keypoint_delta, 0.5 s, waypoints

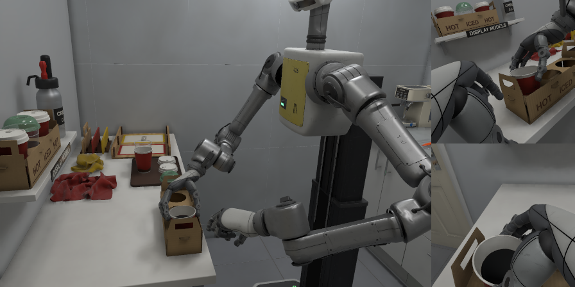R -90 547 941, 17 77 -61, -98 5 -21, 75, tips 11 5 133, 25 96 135, 7 97 135, -11 93 131. L 37 543 826, -27 85 46, 92 37 -15, 47, tips 12 -8 134, 16 -94 136, 6 -47 81, -11 -36 72. Base. Camera 1505, 1 31 95, 100 -2 0

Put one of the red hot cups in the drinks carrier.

R496460515522500505476502495t498487500i499514500m500513500r500515500 L500500500495498501504501499t500499500i500501500m500501499r500500500 B500500500
